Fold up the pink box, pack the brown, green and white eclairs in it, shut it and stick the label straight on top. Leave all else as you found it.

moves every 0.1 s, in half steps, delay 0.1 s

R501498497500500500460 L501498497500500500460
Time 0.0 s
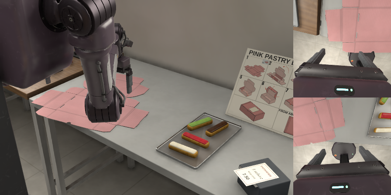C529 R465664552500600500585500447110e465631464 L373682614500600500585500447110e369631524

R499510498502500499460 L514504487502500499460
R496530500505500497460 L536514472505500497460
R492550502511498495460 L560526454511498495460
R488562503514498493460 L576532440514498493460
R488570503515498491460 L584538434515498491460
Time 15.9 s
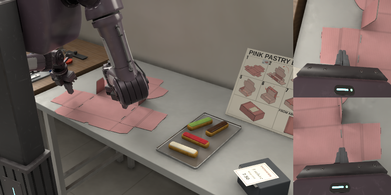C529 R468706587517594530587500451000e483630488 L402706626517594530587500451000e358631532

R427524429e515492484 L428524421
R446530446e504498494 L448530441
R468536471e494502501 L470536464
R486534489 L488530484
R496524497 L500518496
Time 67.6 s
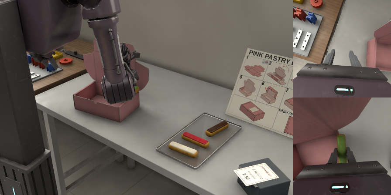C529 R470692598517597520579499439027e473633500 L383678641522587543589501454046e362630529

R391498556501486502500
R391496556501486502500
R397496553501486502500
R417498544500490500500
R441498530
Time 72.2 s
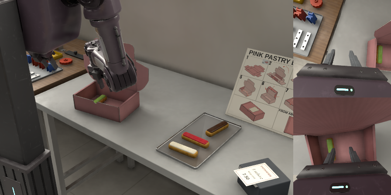C529 R453693609516596522583499444047e473631513 L383678641522587543589501453046e362630529

R607498441502508499500
R605498442503508496500
R606496443503510496500
R606496443501510497500
R605498442501508497500e491494444
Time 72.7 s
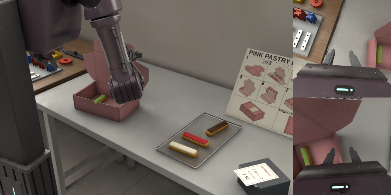C529 R482692593519596523578500437047e479631492 L383678641522587543589501454046e362630529

R605498442501508497500e485494450
R605498442502508499500e477496460
R603496442504510498500e471498472
R605496442503510496500
R605496442501508497500
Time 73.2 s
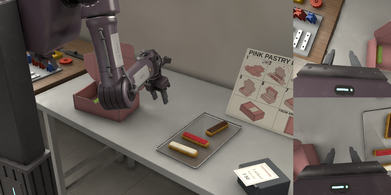C529 R511692576522595523572500431047e473630479 L383678641522587544589501453046e362630529

R606496443501508497500
R606498443501510497500
R607496441501510497500
R605496442501510497500
R603500442503508496500
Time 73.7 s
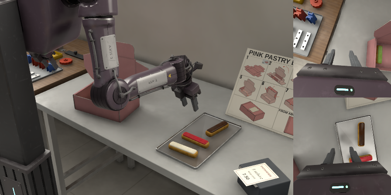C529 R543691559526594522566499425047e468631483 L383678641522587544589501454046e362630529

R598508445502508499500
R573522459502506499500
R542532476
R515522489499500498500
R501504497 L497500499499498498500
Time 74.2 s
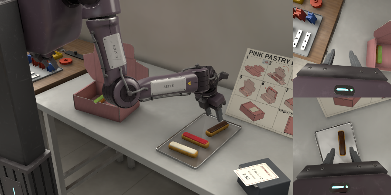C529 R560697550527594522563500422047e475631485 L383678641522587544589501453046e362630529

hold
hold
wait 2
R497498499 L497498499
R496498500
hold
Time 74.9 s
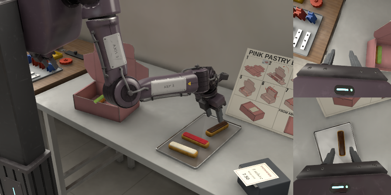C529 R560697550528594522563500423047e476631485 L383678641522587543589500454046e362630529

hold
hold
R509532509500500500497
R518564520
R520568519
R517556512
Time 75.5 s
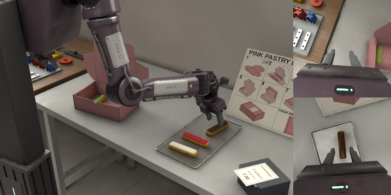C529 R562706553527594522563500423047e481630488 L383678641522587543589500454046e362630529

R511538508
R504520505500500500497
R498508501
hold
hold
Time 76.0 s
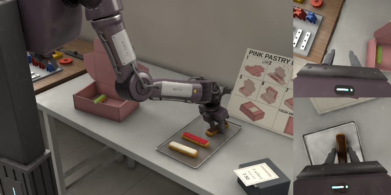C529 R565714554527594522563500423041e485629491 L383678641522587543589500454046e362630529

R497498499501500497497
R497498499501500497496
R497498499500500500500
R500498500500500500497
hold
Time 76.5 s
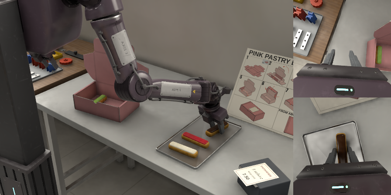C529 R565714554528594522563499423037e484629490 L383678641522587543589500454046e362630529

R497498499500500500497
R497496499
R497496499500500500497
hold
hold
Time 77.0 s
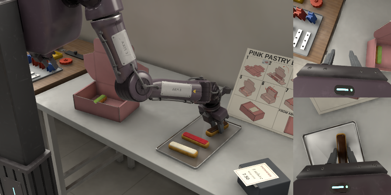C529 R565714554528594522563499423029e484629491 L383678641522587543589500454046e362630529

R497498499500500500497
hold
hold
R494468501
R485436505
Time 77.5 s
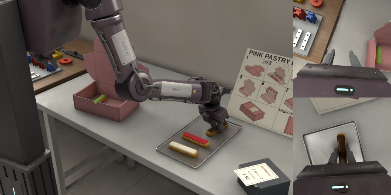C529 R564712554527594522563500423027e484630490 L383678641522587543589500454046e362630529

R455424517
R420432527
R396454538e452504474
R386478545
R383490546
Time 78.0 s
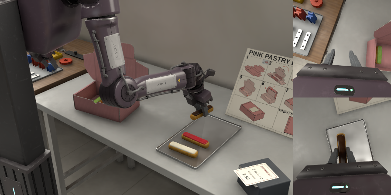C529 R546697562528594522563499423027e473631485 L383678641522587543589500454046e362630529

R384490546
R384490546500494500500
R385490547500486500500
R385490547500482500500
R385490547501482502500
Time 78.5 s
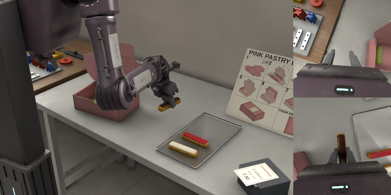C529 R512695577526594524569499428027e472629478 L383678641522587543589500454046e362630529

R386490549501482502500
R387492551500482500500
R386494554500482500500
R389494555500482500500
R388494557503482501500
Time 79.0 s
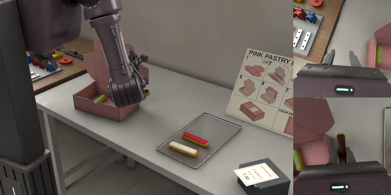C529 R484693590522594527579499439027e479630484 L383678641522587543589500454046e362630529

R388496557501482502500
R388496557500486500500
R393494555500492500500
R413494545501496502500
R438496532501498502500
